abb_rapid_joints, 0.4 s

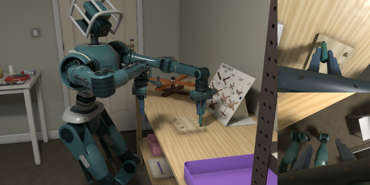R joints 93 42 -89 128 93 -90 68, 332 -121 172, 0 1 -100, 33 -95 -1, 58. L joints 78 12 -76 57 74 -92 -4, 584 79 105, 0 -1 -100, -73 -68 0, 17. Torso joints 368. Base. Camera 781 -1296 659, -35 89 -31, 93 36 -3
T_ROB_R: MoveAbsJ [92.7,41.8,-89.3,128.4,93.1,-90.4,67.5], vmax, fine, tool0;
T_ROB_R: g_MoveTo 57.6;
T_ROB_L: MoveAbsJ [77.9,11.6,-75.8,56.7,73.8,-92.5,-4.0], vmax, fine, tool0;
T_ROB_L: g_MoveTo 16.6;
Set_torso [368.0];
Set_base [0.0,0.0,0.0];

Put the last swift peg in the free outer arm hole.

T_ROB_L: MoveAbsJ [82.8,11.6,-73.0,57.6,75.8,-98.7,-3.4], vmax, fine, tool0;
T_ROB_L: g_MoveTo 0.0;
